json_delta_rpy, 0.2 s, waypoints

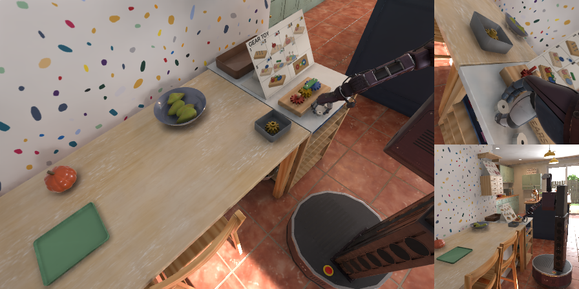R 440 -139 18, 1 1 -100, 83 56 1, 30, tips 13 19 104, 20 61 105, 5 62 105, -8 33 55, -18 33 50. Base. Camera 54 601 809, 54 -24 -81, -54 -83 -11

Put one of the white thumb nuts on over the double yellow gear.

{"arm": {"position": {"x": 0.6, "y": -0.3, "z": -3.8}, "rotation": {"roll": 0.0, "pitch": -0.1, "yaw": 0.0}, "grip": 0.41, "thumb": {"thumb_x": -0.2, "thumb_y": -3.0, "thumb_z": 0.1}, "index": {"index_x": 0.0, "index_y": 0.1, "index_z": 0.2}, "middle": {"middle_x": 0.0, "middle_y": 0.6, "middle_z": 0.2}, "ring": {"ring_x": -0.1, "ring_y": -0.2, "ring_z": 0.6}, "little": {"little_x": 0.2, "little_y": -0.4, "little_z": 0.9}}, "base": {"forward": 0.0, "left": -0.2, "turn_left": 0.0}}
